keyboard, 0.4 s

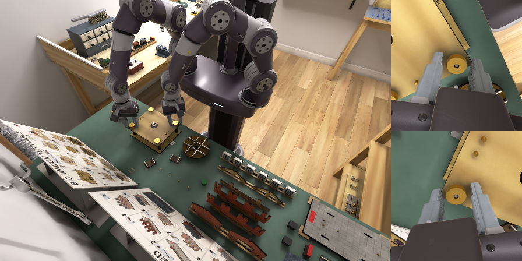R -289 667 586, 0 100 0, 100 0 2, 37. L -90 665 602, 1 100 0, 97 -1 24, 36. Base. Camera 1508, 1 77 64, 100 -1 0

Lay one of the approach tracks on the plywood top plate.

R> d26 r25 s43 q8 z11 L> d14 r42 s11 q18 z6
